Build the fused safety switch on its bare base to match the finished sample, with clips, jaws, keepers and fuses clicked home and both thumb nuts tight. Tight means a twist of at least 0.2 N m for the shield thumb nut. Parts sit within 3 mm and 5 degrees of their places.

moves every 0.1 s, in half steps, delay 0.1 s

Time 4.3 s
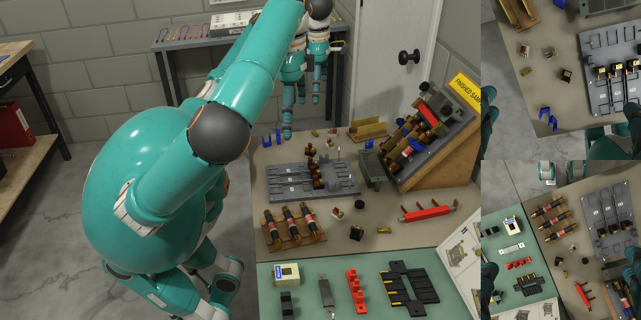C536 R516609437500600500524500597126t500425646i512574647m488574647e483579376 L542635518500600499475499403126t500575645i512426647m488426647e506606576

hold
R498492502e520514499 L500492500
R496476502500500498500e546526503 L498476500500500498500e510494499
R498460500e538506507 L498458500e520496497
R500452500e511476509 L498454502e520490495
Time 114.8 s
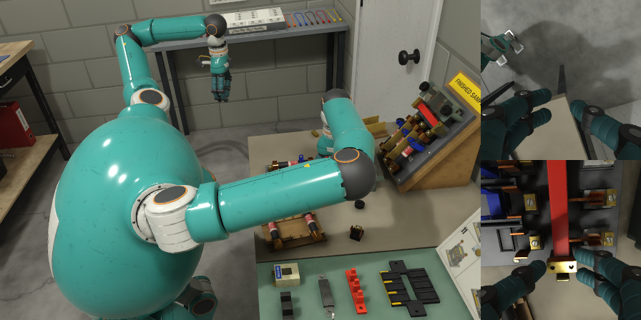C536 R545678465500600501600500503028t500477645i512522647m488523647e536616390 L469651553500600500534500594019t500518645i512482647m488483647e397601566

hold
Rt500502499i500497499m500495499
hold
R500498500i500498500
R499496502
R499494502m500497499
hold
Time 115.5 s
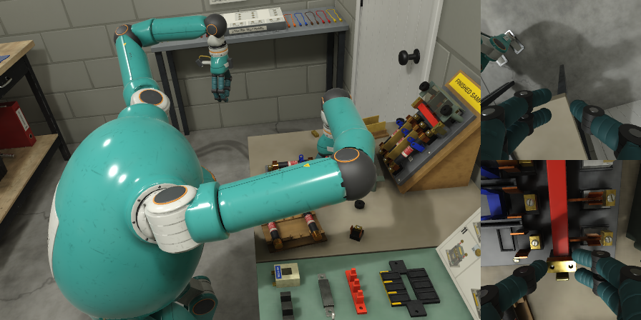C536 R545677465500600501600500503026t500478645i512519646m488522647e536616390 L469651553500600500534500594019t500518645i512482647m488483647e397601566

Ri500499500
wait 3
Rt500498500i500503500m500501500
Rt500495500i500507500m500504500
Rt500494500i500507500m500505500
hold
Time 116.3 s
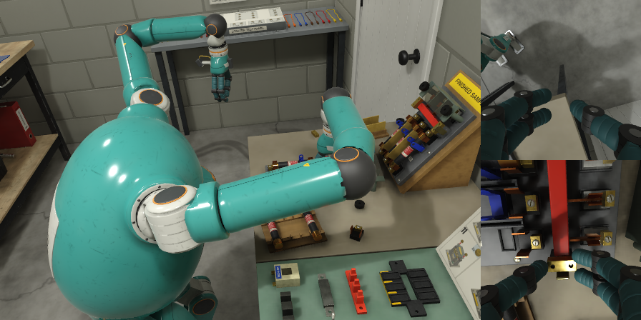C536 R545677465500600501600500503027t500477645i512521646m488522646e536615390 L469651553500600500534500594019t500518645i512482647m488483647e397601566

hold
R500488500
R500468500
R504456488499492502500t500504500i500496500m500496500
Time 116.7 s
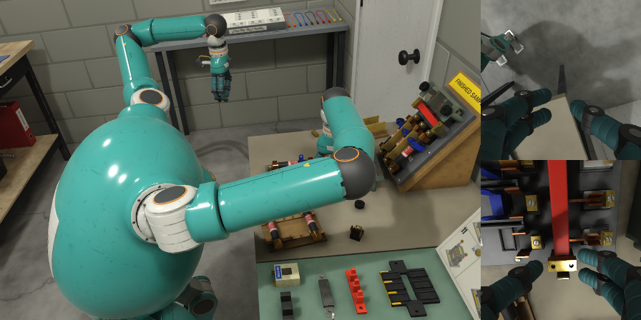C536 R544676465500600501600500503036t500473645i512525646m488526646e536615390 L469651553500600500534500594019t500518645i512482647m488483647e397601566

R507460470500478503500
R513474445498460506500i500496500m500496500
R519494420497444508500t500504500i500496500m500496500
R522510405496432509500i500496500m500496500
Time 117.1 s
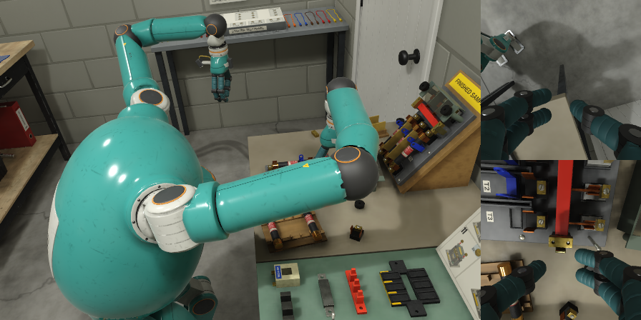C536 R546668459498600500598502519029t500476645i512522646m488523646e536612384 L469651553500600500534500594019t500518645i512482647m488483647e397601566

R524520399495426511500t500504500m500496500e496512428
R523526403493428510500t500504499i500497499m500497499e493510435
R520530411493434507500t500515494i500488496m500488496e493514445
R514530429494448505500t500503499i500498499m500498499e493514458
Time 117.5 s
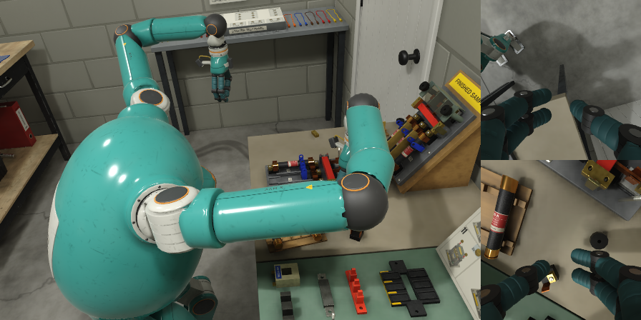C536 R551672438493600494576509564020t500481645i512518646m488518646e535615369 L469651552500600500534500594019t500518645i512482647m488483647e396601566

R508526454495464504500t500510497i500492498m500491498
R506516475496480502500t500493504i500506503m500505503
hold
R501502498t500492503i500506502m500506502
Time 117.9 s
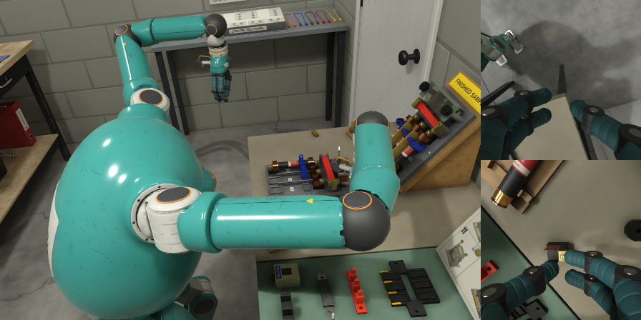C536 R553677427492599489554514583005t500489642i512512644m488512645e534617362 L469651552500600500534500594019t500518645i512482647m488483647e396601566

hold
hold
R500510500
R500522500
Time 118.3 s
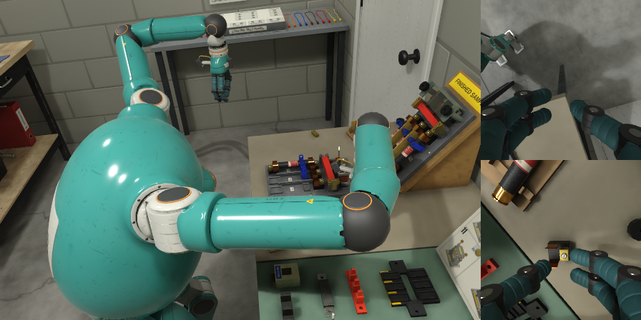C536 R553678426492599488554514583019t500481645i512518646m488517647e534618362 L469651553500600500534500594019t500518645i512482647m488483647e397601566

R500536500
R500540500501500498500
R500532500
R500516500
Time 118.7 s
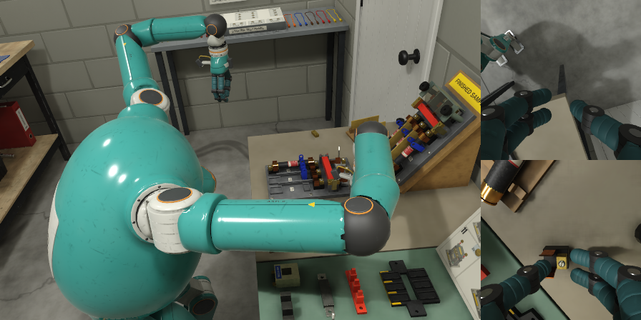C536 R554683427492599488554514583019t500481645i512518646m488517647e535621362 L469651553500600500534500594019t500518645i512482647m488483647e397601566

hold
hold
Rt500504500i500496500m500496500
R500500500t500505500i500495500m500495500
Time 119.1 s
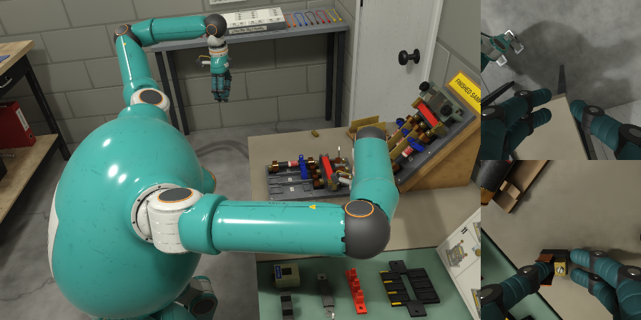C536 R553686427493599489554513583019t500481645i512518646m488517647e535622362 L469651553500600500534500594019t500518645i512482647m488483647e397601566

Rt500505500m500495500
Rt500505500i500495500m500495500
Rt500503499i500498499m500498499
Rt500506497i500496498m500496498
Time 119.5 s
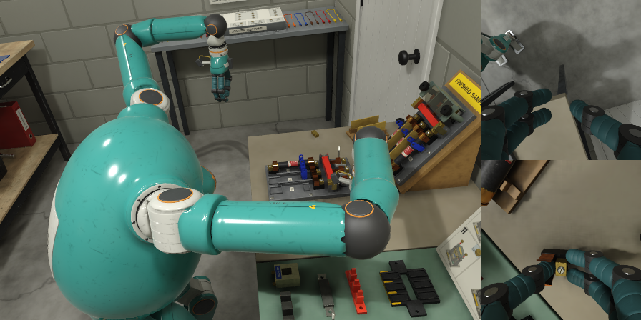C536 R553686427493599489554513583009t500486646i512513647m488513647e535622362 L469651553500600500534500594019t500518645i512482647m488483647e397601566

Rm500495498
Rt500506498i500496499m500494498
hold
hold
